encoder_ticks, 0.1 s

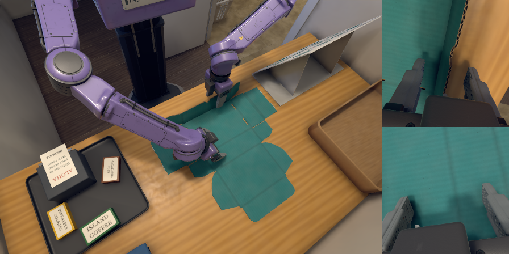R joints 78 16 75 58 -38 -58 -55, 580 20 21, -4 59 -80, 100 8 0, 93. L joints 92 38 69 115 -79 -83 18, 429 103 59, 9 1 -100, -99 -8 -9, 54. Torso joints 765. Base. Camera 748 -216 713, -35 25 -90, 46 89 7
2930,2227,2902,2708,1613,1390,1423,93,3093,2482,2828,3352,1152,1099,2254,54,765,0,0,2048

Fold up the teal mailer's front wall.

2917,2214,2900,2687,1611,1389,1412,94,3089,2479,2829,3342,1153,1102,2246,54,764,0,0,2048
